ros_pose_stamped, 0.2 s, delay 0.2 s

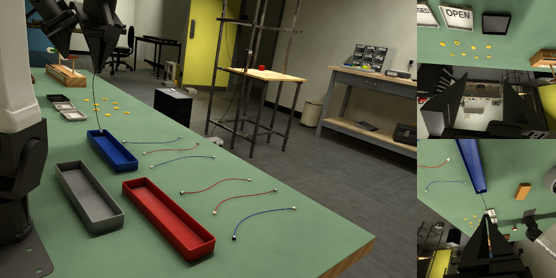R 269 -83 174, 4 40 -92, -100 9 0, 5. L 317 297 154, 62 -2 -78, 14 99 9, 75. Camera 19 -683 270, 66 67 -33, 74 -66 14
right_pose: {position: {x: 0.2694, y: -0.0834, z: 0.1739}, orientation: {x: -0.658, y: 0.725, z: 0.138, w: 0.149}}
right_gripper: {position: 0.0051}
left_pose: {position: {x: 0.3170, y: 0.2966, z: 0.1536}, orientation: {x: 0.080, y: 0.941, z: 0.019, w: 0.330}}
left_gripper: {position: 0.0750}

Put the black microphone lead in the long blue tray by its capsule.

right_pose: {position: {x: 0.2699, y: -0.1148, z: 0.1399}, orientation: {x: -0.653, y: 0.731, z: 0.133, w: 0.145}}
right_gripper: {position: 0.0037}
